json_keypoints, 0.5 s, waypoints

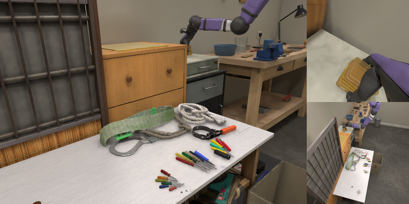R 10 -613 275, 0 -1 -100, -35 -94 1, 76, tips 15 2 122, 21 94 122, 4 94 123, -12 94 119, -28 89 104. Base. Camera 1203 487 473, -59 -73 -34, -77 64 -3
{"arm": {"points": [10.0, -612.4, 394.6, 27.0, -568.2, 274.3, -6.6, -658.6, 275.0], "thumb": [14.8, 2.5, 122.1], "index": [21.2, 93.8, 121.9], "middle": [4.2, 93.9, 123.1], "ring": [-12.2, 93.8, 119.0], "little": [-28.0, 89.5, 104.1]}, "base": [0.0, 0.0, 0.000]}

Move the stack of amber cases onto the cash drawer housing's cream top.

{"arm": {"points": [9.7, -612.4, 381.8, 24.3, -575.1, 261.5, -4.2, -651.9, 262.1], "thumb": [16.1, 25.4, 121.2], "index": [20.8, 83.8, 123.0], "middle": [4.2, 87.6, 123.1], "ring": [-13.0, 91.6, 119.4], "little": [-28.0, 89.6, 104.6]}}
